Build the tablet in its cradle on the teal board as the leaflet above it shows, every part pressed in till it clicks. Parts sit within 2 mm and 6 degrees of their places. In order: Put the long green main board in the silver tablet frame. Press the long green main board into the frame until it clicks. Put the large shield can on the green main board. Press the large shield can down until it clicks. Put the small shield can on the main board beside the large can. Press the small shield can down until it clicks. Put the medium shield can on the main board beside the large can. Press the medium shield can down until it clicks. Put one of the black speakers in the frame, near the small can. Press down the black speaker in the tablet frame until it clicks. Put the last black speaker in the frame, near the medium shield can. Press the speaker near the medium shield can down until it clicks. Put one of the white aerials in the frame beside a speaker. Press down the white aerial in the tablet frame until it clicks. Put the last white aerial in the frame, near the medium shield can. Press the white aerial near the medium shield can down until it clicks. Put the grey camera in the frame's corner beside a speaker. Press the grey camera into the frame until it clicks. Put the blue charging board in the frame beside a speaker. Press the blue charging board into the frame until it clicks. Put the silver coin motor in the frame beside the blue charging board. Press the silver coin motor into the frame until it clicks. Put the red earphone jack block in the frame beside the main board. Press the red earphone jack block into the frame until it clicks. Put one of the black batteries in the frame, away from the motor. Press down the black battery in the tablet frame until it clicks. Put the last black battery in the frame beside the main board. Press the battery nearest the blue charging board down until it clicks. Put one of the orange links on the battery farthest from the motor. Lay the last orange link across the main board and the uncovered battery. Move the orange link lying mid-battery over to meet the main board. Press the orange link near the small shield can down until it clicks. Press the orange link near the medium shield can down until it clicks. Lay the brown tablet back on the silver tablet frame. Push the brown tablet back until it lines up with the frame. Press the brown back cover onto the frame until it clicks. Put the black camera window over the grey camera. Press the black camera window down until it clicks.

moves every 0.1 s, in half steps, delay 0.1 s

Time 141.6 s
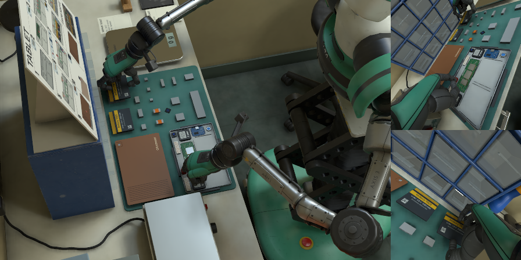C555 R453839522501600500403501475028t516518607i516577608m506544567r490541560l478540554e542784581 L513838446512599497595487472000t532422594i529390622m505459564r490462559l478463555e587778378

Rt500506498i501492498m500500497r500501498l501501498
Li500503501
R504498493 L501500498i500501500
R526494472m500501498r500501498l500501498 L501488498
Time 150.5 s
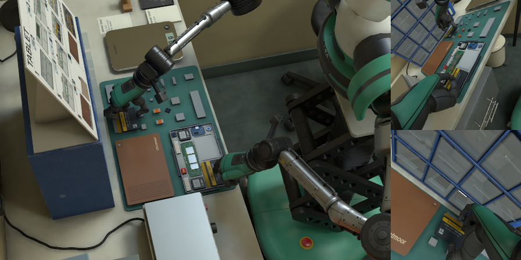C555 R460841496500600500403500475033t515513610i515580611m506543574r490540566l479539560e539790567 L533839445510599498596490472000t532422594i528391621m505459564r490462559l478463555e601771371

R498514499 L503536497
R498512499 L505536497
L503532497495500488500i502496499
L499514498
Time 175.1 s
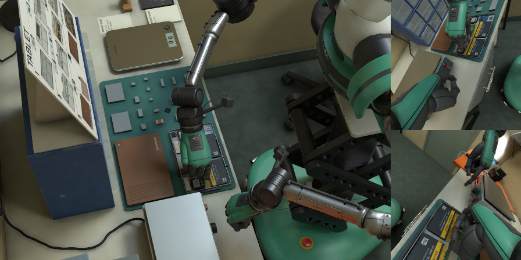C555 R511843454500600500523500403001t518534607i518556608m506544567r490541560l479540554e532784554 L540827409530595489589468469000t532422594i529390621m505459564r490462559l478463555e617749366

R500510500
R500506500
hold
hold
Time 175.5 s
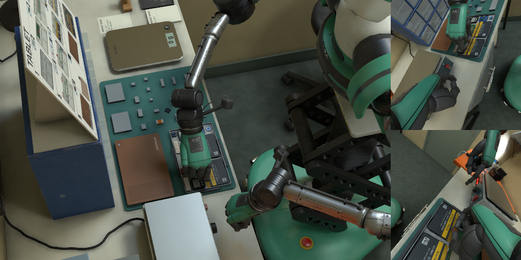C555 R511845454500600500523500403001t518535607i518557608m506544567r490541560l479540554e532784554 L540827409530595489589468469000t532422594i529390621m505459564r490462559l478463555e617749366

R502502501500490500500
R502500501500482500500
R500500500500478500500
R500500500500478500500
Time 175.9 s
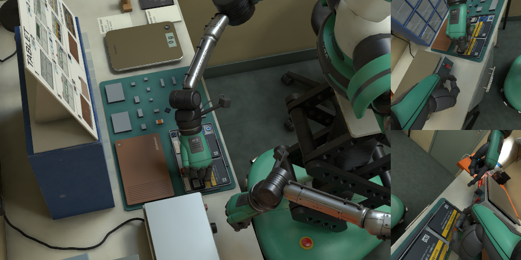C555 R511845454500600500533500406001t518535607i518557608m506544567r490541560l479540554e532784551 L540827409530595489589468469000t532422594i529390621m505459564r490462559l478463555e617749366

R500500500500486500500
R500500500500494500500
hold
hold
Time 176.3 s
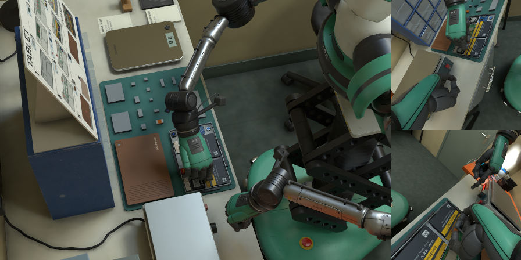C555 R511845454500600500539500408001t518535607i518557608m506544567r490541560l479540554e532784550 L540827409530595489589468469000t532422594i529390621m505459564r490462559l478463555e617749366

Rt500502499i500498499
Rt500501500i500499500 L501500498
Rt500499500i500501500
Rt500498500i500502500 L499502504
R500490500t500497500i500503500 L494502529501498502500
R496478505t500495500i499506500m500500502r500500502l500500501 L488502557502498507500
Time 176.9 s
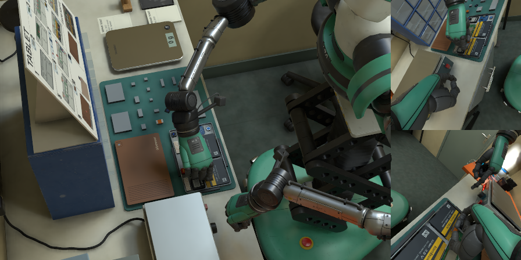C555 R511844454500600500539500408004t518533607i518558608m506544567r490541560l479540554e532784550 L539828411530595490590469469000t532422594i529390621m505459564r490462559l478463555e616750366

R478472527t500497500m500499504r500499503 L483500576504498509500
R460476555500502500500t500499500m500499505l500500502e493482540 L479502585503496511500
R444484576500504500500m500500502r500499503e496482551 L472502586503496511500
R437488584m500500502l500500502e499486549 L470504585504498509500e441552513
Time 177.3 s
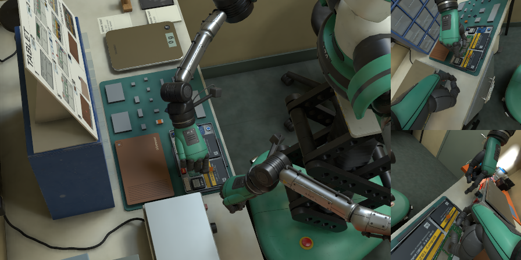C555 R505840462500600500538500408008t518530607i518563608m506543571r490540563l479540556e531781557 L535828426524597492592475470000t532422594i529390621m505459564r490462559l478463555e607759367

R434494588501504498500m500500502r500500502e502490544 L465508582504498509500
R434494588l500500502e502490538 L461514574503496511500
R436498588m500500502r500500501e504490532 L466522555503496511500
R437500584500502500500e501490525 L476526535503498511500
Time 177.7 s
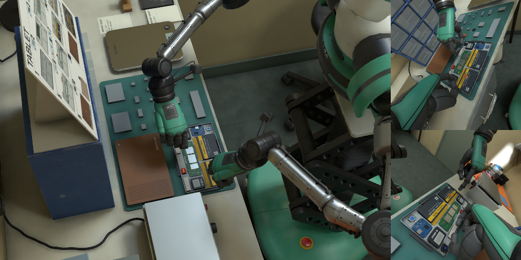C555 R492838480501600499536499407008t518531607i518564608m506543573r490540565l478540558e532779566 L527831442517598495594482472000t532422594i529390621m505459564r490462559l478463555e595771372

R448504569500504500500l500499501 L489518518
R463506552
R482506528
Rl501500501 L501500498
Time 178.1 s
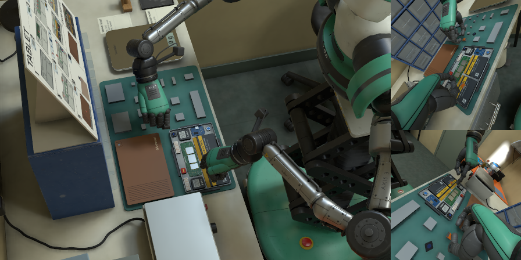C555 R482839494501600499534499406008t518531607i518564608m506543574r490540566l478539559e532778569 L525834446513599496595486472000t532422594i529390621m505459564r490462559l478463555e594773373

hold
hold
hold
hold
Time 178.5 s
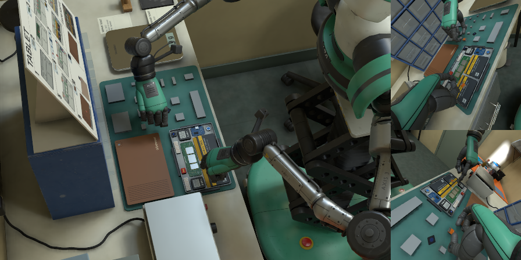C555 R482839494501600499535499406008t518531607i518564608m506543574r490540566l479539560e532778569 L525834446513599497595486472000t532422594i529390621m505459564r490462559l478463555e594773373

R498492499500502500500 L524478471496502491500
R498488499 L546458444493506479500
R500494500 L545462434492508475500
R502508499 L530482438492508475500
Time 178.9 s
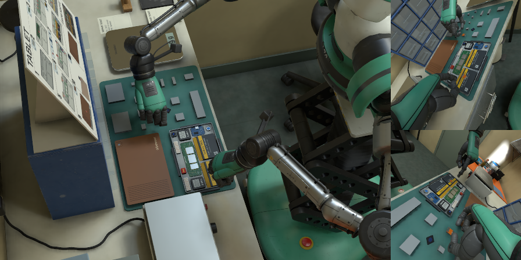C555 R481838494501600499534499406008t518531607i518564608m506543574r490540566l479539560e532777569 L532828436524597492592475470000t532422594i529390621m505459564r490462559l478463555e600765370

R500510500 L515494461
L504496485498502493500
L501498498
hold
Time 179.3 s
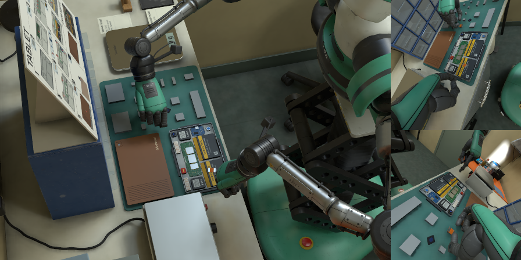C555 R481840494501600499534499406008t518531607i518564608m506543574r490540566l479539560e532778568 L534827431530595489589468469000t532422594i529390621m505459564r490462559l478463555e601763369

R500502500
R502512499
R502522499
R502522501
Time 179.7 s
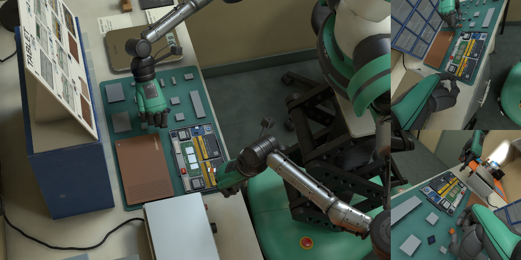C555 R481842494501600499534499406008t518531607i518564608m506543574r490540566l479539560e532779568 L534827431531595489589468469000t532422594i529390621m505459564r490462559l478463555e601763369

R500516500
hold
hold
hold
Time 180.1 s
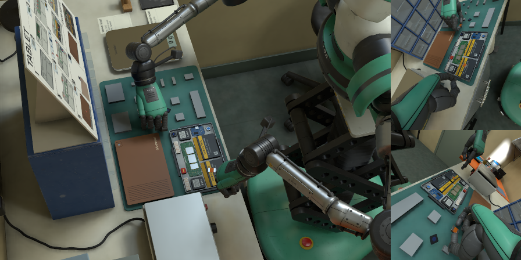C555 R481844494501600499534499406008t518531607i518564608m506543574r490540566l479539560e532780567 L534827431531595489589468469000t532422594i529390621m505459564r490462559l478463555e601763369

hold
Rt500503500i501496500
Rt500505500i501494500
hold
Ri501494500
Rt500500499i501494500
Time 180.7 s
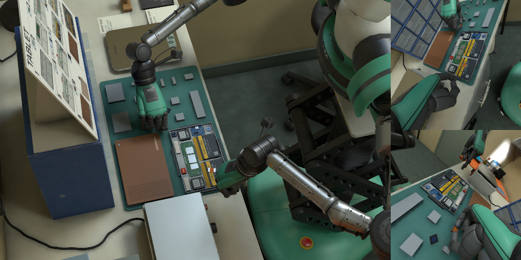C555 R481844494501600499534499406001t518535607i519558609m506543574r490540566l479539560e532780567 L534827431531595489589468469000t532422594i529390621m505459564r490462559l478463555e601763369

Rt500499499i500498498m500500499l500500499
Rt500502498i500497497m500500497r500500498l500500497
Ri500499498r500500497
Rt501505498i501496499m500500497r500500497l500500497
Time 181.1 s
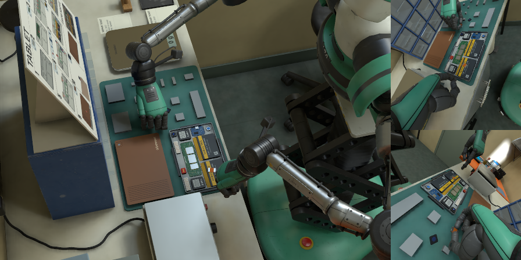C555 R481844494501600499534499406001t518534606i519556608m507543572r490540565l479539558e532780567 L534827431531595489589468469000t532422594i529390621m505459564r490462559l478463555e601763369

R502494501m500500497r500500497l500500498
R502490501m500500497r500500497l500501498
R499482502m500500497r500500497l501501498
R500476500
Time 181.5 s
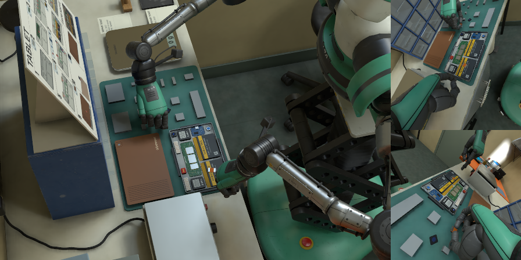C555 R482843494501600499534499406000t518534606i519556609m507543569r490540561l479540555e532779568 L534827431531595489589468469000t532422594i529390621m505459564r490462559l478463555e601763369

R500482500t500504498i500496497m500500497r500501498l500501498
hold
hold
R521494483500498500500t500503499m500501499r499501499l500500499
